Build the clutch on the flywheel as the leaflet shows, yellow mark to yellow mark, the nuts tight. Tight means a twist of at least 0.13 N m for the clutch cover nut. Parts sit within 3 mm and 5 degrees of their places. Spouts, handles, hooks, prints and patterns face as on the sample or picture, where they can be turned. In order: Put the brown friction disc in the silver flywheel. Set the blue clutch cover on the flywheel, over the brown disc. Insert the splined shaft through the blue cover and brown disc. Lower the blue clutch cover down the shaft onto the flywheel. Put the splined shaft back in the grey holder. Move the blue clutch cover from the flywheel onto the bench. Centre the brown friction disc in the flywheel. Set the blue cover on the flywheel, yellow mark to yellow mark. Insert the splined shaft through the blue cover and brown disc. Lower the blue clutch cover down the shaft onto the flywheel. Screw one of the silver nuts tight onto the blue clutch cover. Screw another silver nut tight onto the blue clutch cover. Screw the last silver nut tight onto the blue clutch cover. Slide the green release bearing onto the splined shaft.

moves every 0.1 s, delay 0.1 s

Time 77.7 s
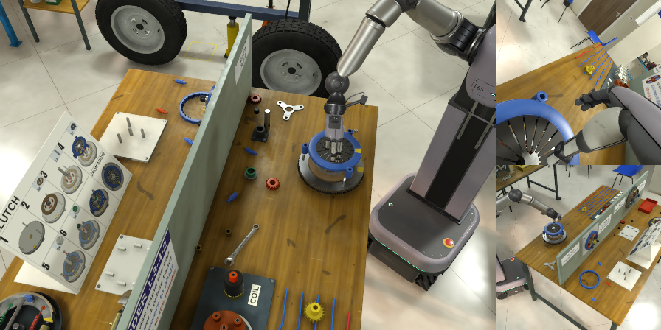C551 R562768487505600495480496402066t513500606i520577605m505579605r492534555e605677548

R453500536502525500500t500505498i500487500m500488500
R454500538502526501500t500508499i500494500m500489500
R455500541502526501500t500510500i500495500m500495500
R457500542502526501500t500501500i500499500m500499500e496505499
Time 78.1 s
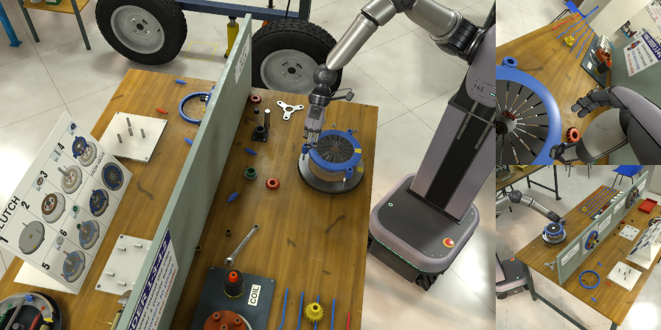C551 R545769500503600497451499413043t513509604i520566605m505565605r492534555e604679549

R459501544502526501500t500507499i500493499m500496499r500500499
R460501545502526501500t500503500i500499500m500499500r500499500
R462502547502526501500t500504500m500499500
R464502548502526501500t500509499i500497500m500496499
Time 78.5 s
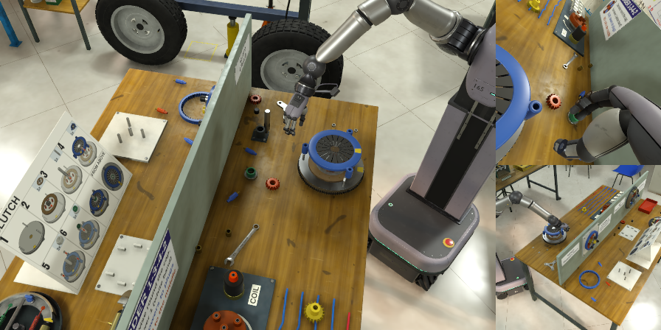C551 R532769514502600498429500430037t513514604i520563605m505563605r492534555e603681549

R466503550502526501500t500501500i500501500m501500500
R468503551502526501500m500501500
R470504552502527501500
R471505553502527501500
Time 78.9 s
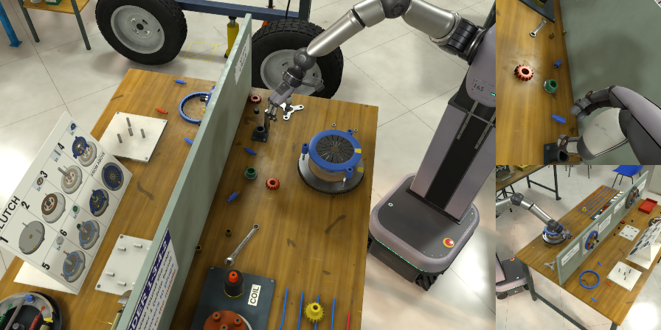C551 R522771528502600499413501450034t513516604i520563605m505563605r492533555e601684549

R478504543501521501500
R487502527501513501500
hold
hold
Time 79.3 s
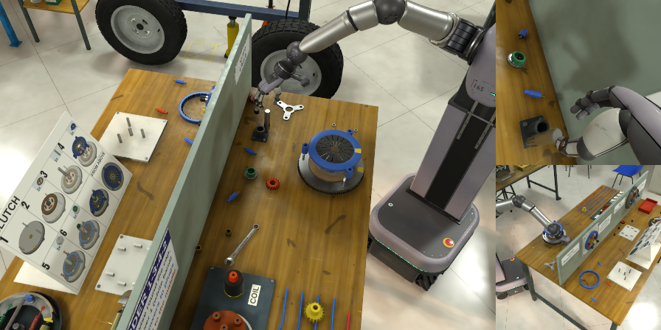C551 R515772541501600500404501471036t513515604i520563605m505564605r492533555e599688548

R501499500
hold
R501502500
R502512501
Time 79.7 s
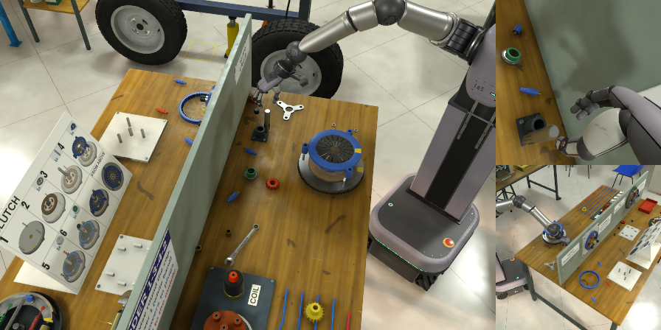C551 R515772541501600500404501471036t513515604i520563605m505564605r492533555e599688548

R503523501
R503530501
R502530501e492518506
R501520500e495513504
